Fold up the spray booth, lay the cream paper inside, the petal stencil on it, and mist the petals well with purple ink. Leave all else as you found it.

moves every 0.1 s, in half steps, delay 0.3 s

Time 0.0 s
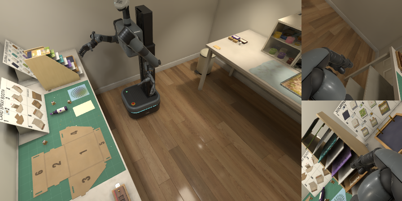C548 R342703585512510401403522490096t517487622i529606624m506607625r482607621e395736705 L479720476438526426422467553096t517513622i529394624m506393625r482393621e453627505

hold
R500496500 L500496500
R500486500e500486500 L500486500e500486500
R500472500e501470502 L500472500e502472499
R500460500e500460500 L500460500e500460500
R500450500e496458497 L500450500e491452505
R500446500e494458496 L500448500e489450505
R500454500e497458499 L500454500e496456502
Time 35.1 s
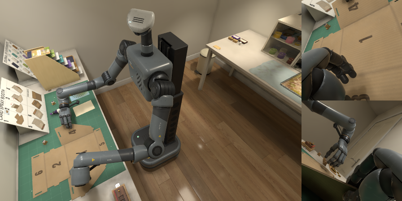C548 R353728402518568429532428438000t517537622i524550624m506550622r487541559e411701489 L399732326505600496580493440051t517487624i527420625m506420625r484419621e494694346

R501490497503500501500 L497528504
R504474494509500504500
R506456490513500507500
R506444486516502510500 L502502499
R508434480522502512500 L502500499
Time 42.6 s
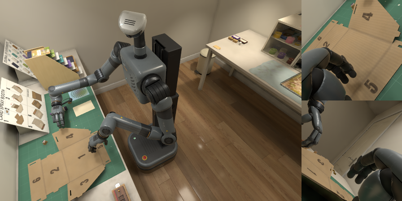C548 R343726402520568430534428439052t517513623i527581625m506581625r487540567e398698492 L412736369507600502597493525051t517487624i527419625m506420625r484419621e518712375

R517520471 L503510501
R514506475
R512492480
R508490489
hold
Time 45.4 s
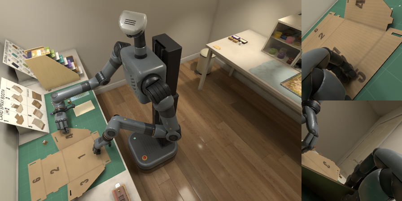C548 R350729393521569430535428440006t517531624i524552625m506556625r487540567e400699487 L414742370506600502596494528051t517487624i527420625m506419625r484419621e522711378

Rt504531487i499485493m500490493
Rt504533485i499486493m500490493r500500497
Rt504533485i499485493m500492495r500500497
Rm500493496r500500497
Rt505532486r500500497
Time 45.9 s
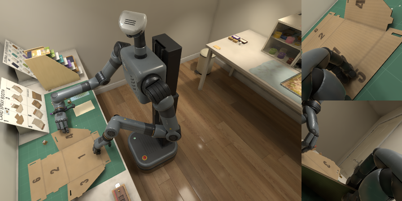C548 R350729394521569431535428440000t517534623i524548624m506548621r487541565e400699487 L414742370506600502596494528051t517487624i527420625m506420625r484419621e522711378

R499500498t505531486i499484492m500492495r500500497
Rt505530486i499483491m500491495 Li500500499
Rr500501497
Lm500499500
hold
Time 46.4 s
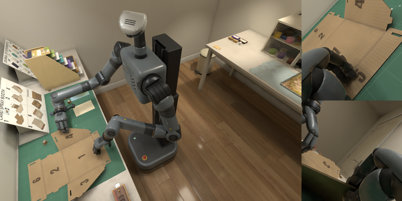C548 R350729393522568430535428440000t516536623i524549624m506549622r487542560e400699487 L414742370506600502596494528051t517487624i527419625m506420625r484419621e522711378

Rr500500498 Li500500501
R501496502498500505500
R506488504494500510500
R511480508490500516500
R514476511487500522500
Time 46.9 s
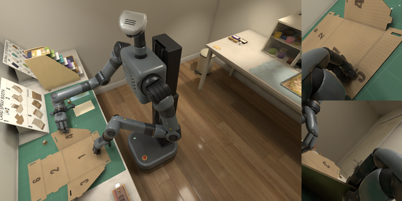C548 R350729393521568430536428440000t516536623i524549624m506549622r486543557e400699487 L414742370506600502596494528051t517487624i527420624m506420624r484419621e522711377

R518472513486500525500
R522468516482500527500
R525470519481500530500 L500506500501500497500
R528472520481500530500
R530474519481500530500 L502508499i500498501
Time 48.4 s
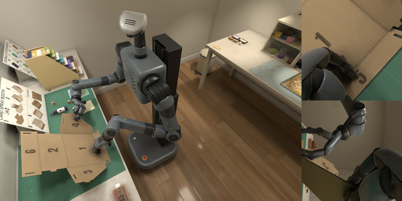C548 R372711407480527406585457470000t517536623i524550624m506549622r486542556e430713508 L414741371506600502596494528050t517487624i527420624m506420624r484419621e522711378

Li500499501
R496500497501500497500 L501486497i500502501
R484500490507500487500 L500450496i500504500
R478502487510500484500 L488420486498500505500m500501500
R477500485512500483500i498478489 L473410469497500513500m500502499
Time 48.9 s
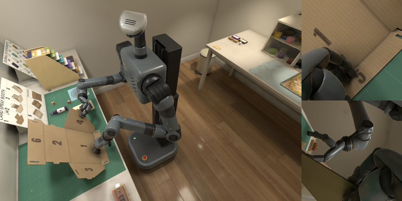C548 R378710410477515404590467473000t517536623i524550625m506549622r486542556e437714510 L414741370506600502596493528054t517487624i527416625m506418625r484419621e522712377

R478500487512500483500 L460414457495500516500i500501500
R478502487512500483500 L454416449496500518500
R483502488509500487500 L452418450495500516500
R492500493 L449418452496498513500
L443418455497496508500
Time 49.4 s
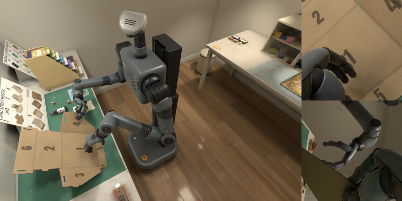C548 R372711406481529406584455469000t518536623i524551625m506548621r486542556e430713508 L406718362495600499596505528051t517487624i527419625m506420624r484419621e512712371

L440420456500496500500
L436420458504496494500
L433422460504494491500
L433420460502494490500
Rt502528487m500494496 L433420460502494490500
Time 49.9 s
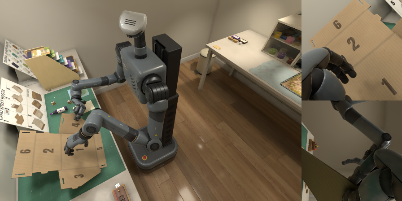C548 R371711405482531407583454468000t518536623i524551625m506548621r486542556e428713507 L390696349492600498595509530051t517487624i527420625m506420624r484419621e486708359

L434422457503494492500
L434426457504494494500
L434446453502496495500
L434472446
L434492439
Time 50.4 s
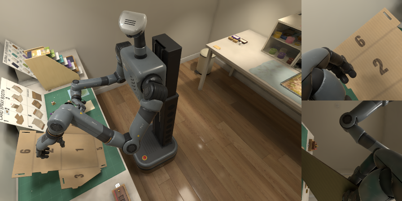C548 R371711405481531407583454468000t518536623i524551625m506548621r486542556e428713507 L372675338501600501593499536051t517487624i527420625m506420624r484419621e458689350

L433500438
L449502452
L477502476
hold
hold
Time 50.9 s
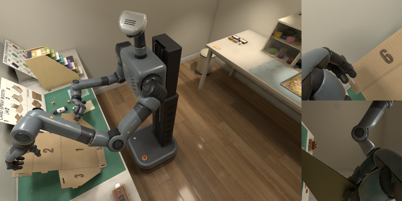C548 R370711405481531407583454468000t518536623i524551625m506548621r486542556e428713507 L355671324503600502593496536051t517487624i527420625m506420624r484419621e447674347

hold
hold
hold
R499500503 L498502501
R501500502t501528487i498477488 L498502501
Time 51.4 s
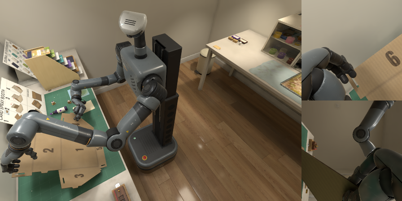C548 R371711405482531407583454468000t518536623i524551625m506548621r486542556e428713507 L354671323502600501593498536051t517487624i527420625m506420624r484419621e448674347

hold
L500500500
hold
R500500500 L496502500500502500500
L470512506501510497500
L437522514503520496500
L423528516503524496500
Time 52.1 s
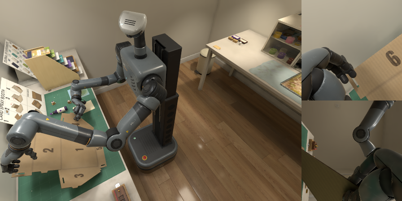C548 R370711406482531407583454468000t517536623i524550625m506548621r486542556e428713507 L354672323502600501593498536051t517487624i527420625m506420624r484419621e447674347

L425532516501522497500
L438540507499514498500
L458546497500506500500
L487546497
L516540505
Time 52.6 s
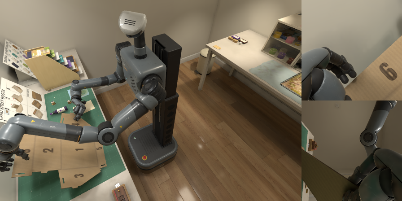C548 R370711406482531407583454468000t517536623i524551625m506548621r486542556e428713507 L338679326506600502598493519051t517487624i527420625m506420624r484419621e437662353

L534538510
R500500500502500499500 L539534511
R495498494507508492500t501528488m500495497 L531524509499496503500
R489498488516518483500 L518518504499494503500
R487500487521520480500 L509516500499494503500
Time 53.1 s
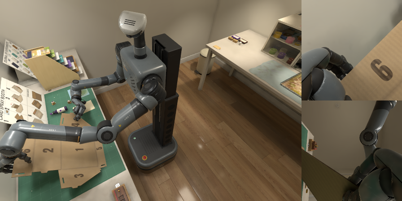C548 R370711406482531407583454468000t517536623i524550625m506548621r486542556e428712507 L339690327506600502598494518051t517487624i527420625m506420624r484419621e442672353

R484500486521520480500 L508516498499492503500
R484500486521522480500 L511516499499492503500
R483502484521522480500 L512516501497494504500
R483504484524520481500 L513518500497494504500
R484506481526518480500 L513520500497494504500
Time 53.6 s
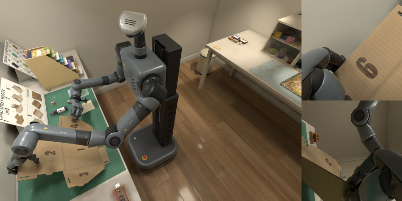C548 R367712403475549417568448449000t516535623i524549624m506549622r486542556e427712509 L343695327503600502597497524051t517487624i527419625m506420624r484419621e447679353

R484506481526518480500t504529487i498481490m500492496 L512530501498494505500
R481508480526518480500 L511538499497494504500
R481512480528518479500 L513540500497492504500i500501500
R481514480528516479500t506531486i499484491m500490495 L514540502497494504500
R482518478529510481500 L513540504497496504500i500502500
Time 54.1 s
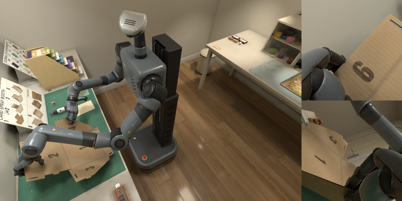C548 R362714399474572436547451426000t514534623i523546623m506550622r486542556e421710506 L346701327499600500595501531051t517487624i527419625m506420624r484419621e452686353

R482520473530506480500 L510538506
R481520471532504479500 L510530506497500504500
R484520472531504482500 L510518506498502505500
R495510476525502492500t508531486m500488493 L513504507498500505500
R504500485519502502500 L514494506497500504500
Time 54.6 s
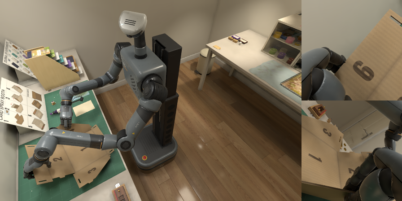C548 R357720393484590460531466411000t513534623i523545623m506552623r486542556e408705497 L349712328496600498594505535051t517487624i527419625m506420624r484419621e458693355

R505496493513502503500 L510492506
hold
hold
Rt509531486i499486493m500487493
hold
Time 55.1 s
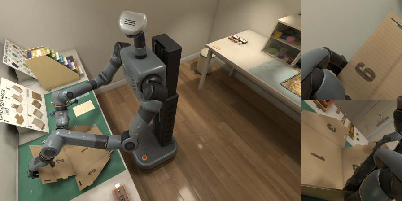C548 R357721389489597477529481406000t514534623i523545623m506552623r486542556e403702491 L352712329493600496594508534051t517487624i527420625m506420624r484419621e461696356

hold
L503498501i500501499
L503496501
hold
L500498500i500501500
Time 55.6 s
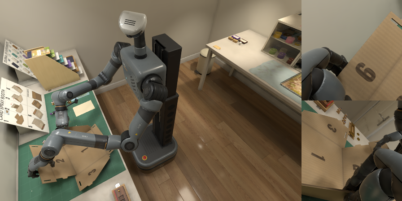C548 R357722389489597476529481406000t514534623i523545623m506552623r486542556e403702491 L352712329493600496594508534051t517487624i527420625m506420624r484419621e461695356

Rt510532486
hold
L504496507500492500500i500500501
R500500500503504501500 L510488515500480500500
R502498499505506502500 L516484523499482503500
R503498501505506502500i499487493m500486492 L520486526496496506500
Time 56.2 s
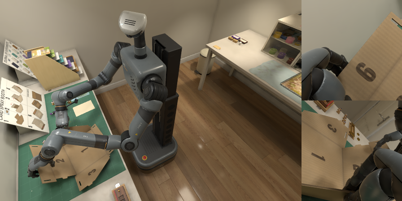C548 R357722389489597477529481406000t514534623i523545623m506552623r486542556e403702491 L352712330493600496593508536051t517487624i527420624m506420624r484419621e461696356

R503498501504506503500 L523488524495506507500
R504500498505506502500 L524490521496510504500
R501500497505506502500 L523490520497510504500i500502500
R501500497504506500500t511532485 L522490518500510500500
R502500499504506500500 L522490516500512500500
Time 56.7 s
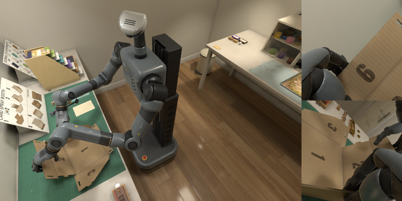C548 R357721390487597481526484405000t514534623i523545623m506552623r486542556e403702491 L357708336489599493591513540051t517487624i527419625m506420624r484419621e466700359

R502498499505506502500 L521492514500512500500
R502500499503506501500 L516494510500508500500i500502500
R499504498
R497506499 L501500502
R498504501t512533485i499489494m500485491 L500500500i500502500
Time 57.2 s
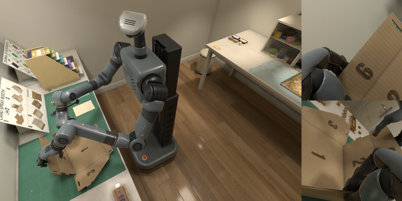C548 R358721389486598484523488403000t514533623i523544623m506552623r486542556e403702490 L362706340487599493594514531051t517487624i527419625m506420624r484419621e470702358

hold
hold
hold
R498502501503504501500 L511494508
R496502504505504502500 L522490518
R497500504 L529490521e520506499
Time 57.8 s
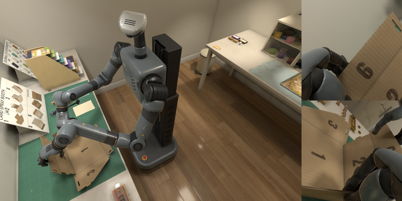C548 R358722389486598484523487403000t515533623i523545623m506552623r486542556e403702490 L363705340487599493594514531051t517487624i527420625m506420624r484419621e471702358

L529492521
Rt513533485 L525494519i500502499
L522496518
L513496512
hold
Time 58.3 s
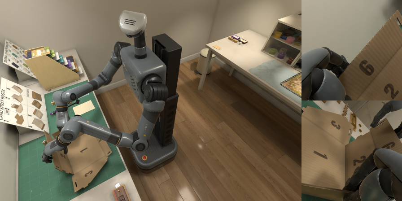C548 R357722390485598485522489403000t515533623i523545623m506552623r486542556e403702490 L368703344487599493594514531051t517487624i527420625m506420624r484419621e475704359

hold
hold
R503498496506502504500 L489502492i500501500
R505498493513502507500 L479502486i500501501
R505498488513502509500 L484502490
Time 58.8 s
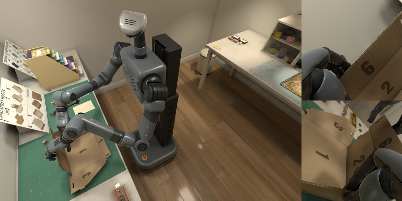C548 R357722390485598486522489403000t516534624i523545623m506552623r486542556e403702490 L371703346487599493594514531051t517487624i527420624m506420624r484419621e477705359

R506498486513502509500 L496500497
R505498488511502508500 L506500504
R505498493507502505500 L510498506i500502500
R505498493507500505500 L511498508
R505500493509500504500 L511500508
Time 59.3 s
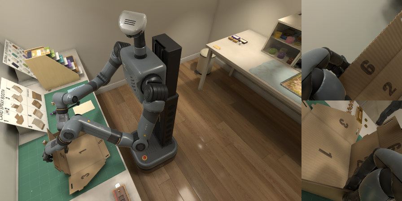C548 R358722388479598495522500402000t517534624i523546623m506552622r486542556e401700487 L368703344487599493594514531051t517487624i527419625m506420624r484419621e475704359

R504500494507502505500 L513500507i500503499
R504500494506502504500 L513500507
R504498494506502504500i499488494m500485491 L513500507
R504498494507502505500 L511500508
R502500495 L501500502
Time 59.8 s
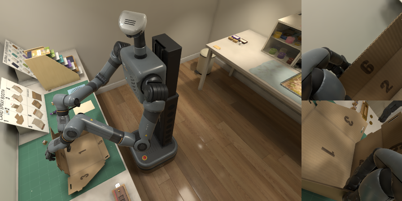C548 R360722386475597502522508403000t517533624i523546623m506551622r486542556e399698484 L372703346487599493594514531052t517487624i527418625m506420624r484419621e477705360

R502500495 L491502496i499506500
R502500495503502501500 L485502492
R502500495 L485500492i499506500
R504500494 L484502490
R504500494503502501500 L484502490i500503500
